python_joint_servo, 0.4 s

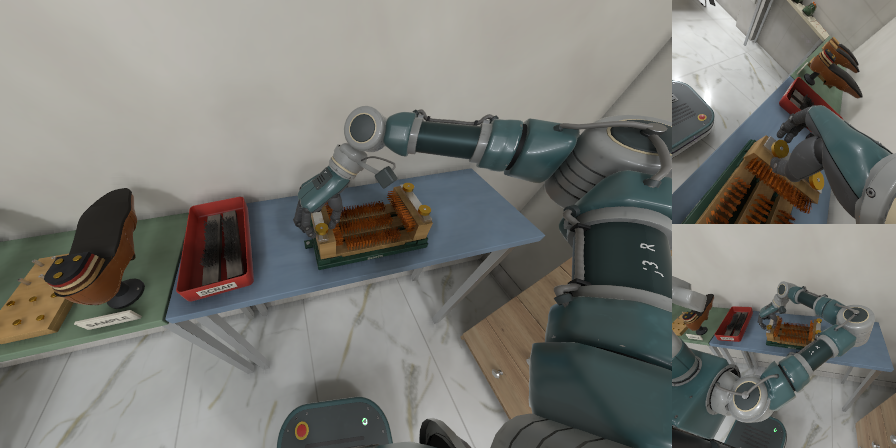R joints 103 40 -102 101 129 -62 -56, 463 -14 917, -1 0 -100, -28 96 0, 32, tips 15 23 124, 24 70 126, 6 70 125, -10 40 66, -22 39 59. Torso joints 579. Base. Camera 132 -12 1298, 66 -7 -75, -11 -99 0
arm.servo_j([1.805, 0.707, -1.779, 1.767, 2.260, -1.080, -0.976])
arm.gripper.move(0.032)
arm.move_thumb(0.015, 0.023, 0.124)
arm.move_index(0.024, 0.070, 0.126)
arm.move_middle(0.006, 0.070, 0.125)
arm.move_ring(-0.010, 0.040, 0.066)
arm.move_little(-0.022, 0.039, 0.059)
torso.move(0.579)
base.move(0.000, 0.000, 0.000)

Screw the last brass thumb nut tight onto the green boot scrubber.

arm.servo_j([1.788, 0.695, -1.759, 1.743, 2.279, -1.123, -1.046])
arm.move_little(-0.021, 0.040, 0.059)
